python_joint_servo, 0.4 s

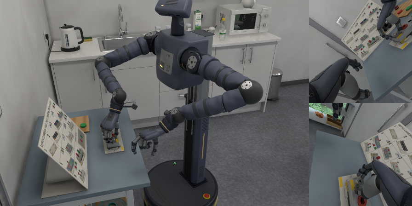R joints 74 13 -101 97 37 -61 68, 493 89 64, 0 -1 -100, 84 54 -1, 28, tips 15 25 125, 24 68 125, 6 68 125, -10 40 65, -22 39 58. L joints 21 91 -56 133 1 -34 69, 439 329 122, 34 10 -94, -89 36 -29, 66, tips 15 -6 125, 24 -87 125, 7 -87 125, -10 -40 66, -21 -39 59. Torso joints 745. Base. Camera 873 1213 897, -43 -77 -48, -87 50 -2
right.servo_j([1.284, 0.222, -1.760, 1.694, 0.650, -1.056, 1.186])
right.gripper.move(0.028)
right.move_thumb(0.015, 0.025, 0.125)
right.move_index(0.024, 0.068, 0.125)
right.move_middle(0.006, 0.068, 0.125)
right.move_ring(-0.010, 0.040, 0.065)
right.move_little(-0.022, 0.039, 0.058)
left.servo_j([0.368, 1.581, -0.973, 2.316, 0.021, -0.597, 1.208])
left.gripper.move(0.066)
left.move_thumb(0.015, -0.006, 0.125)
left.move_index(0.024, -0.087, 0.125)
left.move_middle(0.007, -0.087, 0.125)
left.move_ring(-0.010, -0.040, 0.066)
left.move_little(-0.021, -0.039, 0.059)
torso.move(0.745)
base.move(0.000, 0.000, 0.000)

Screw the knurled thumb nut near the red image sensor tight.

right.servo_j([1.422, 0.261, -1.892, 1.576, 1.216, -0.594, 0.317])
right.gripper.move(0.027)
right.move_little(-0.022, 0.039, 0.060)
left.servo_j([0.369, 1.583, -0.972, 2.318, 0.025, -0.598, 1.206])
left.move_index(0.024, -0.086, 0.125)
torso.move(0.744)
